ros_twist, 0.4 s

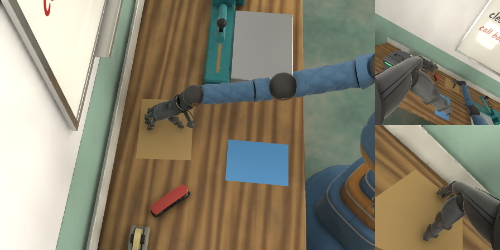R 603 -681 22, 1 -1 -100, 75 -66 1, 96, tips 17 -14 121, 29 104 124, 6 108 124, -18 107 120. L 456 18 568, -25 -83 -49, -97 24 9, 96, tips 17 13 122, 29 -106 124, 6 -107 125, -18 -107 121. Camera 1002 -20 1515, -28 -36 -89, -78 63 -2

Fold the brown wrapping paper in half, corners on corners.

right_twist: {linear: {x: 0.002, y: -0.002, z: -0.003}, angular: {x: 0.00, y: 0.00, z: 0.00}}
right_gripper: {position: 0.096}
right_thumb: {thumb_x: 0.000, thumb_y: 0.001, thumb_z: 0.003}
right_index: {index_x: 0.000, index_y: 0.000, index_z: 0.000}
right_middle: {middle_x: 0.000, middle_y: 0.000, middle_z: 0.000}
right_ring: {ring_x: 0.000, ring_y: 0.000, ring_z: 0.000}
left_twist: {linear: {x: 0.000, y: 0.000, z: 0.000}, angular: {x: 0.00, y: 0.00, z: 0.00}}
left_gripper: {position: 0.096}
left_thumb: {thumb_x: 0.000, thumb_y: 0.000, thumb_z: 0.000}
left_index: {index_x: 0.000, index_y: 0.000, index_z: 0.000}
left_middle: {middle_x: 0.000, middle_y: 0.000, middle_z: 0.000}
left_ring: {ring_x: 0.000, ring_y: 0.000, ring_z: 0.000}
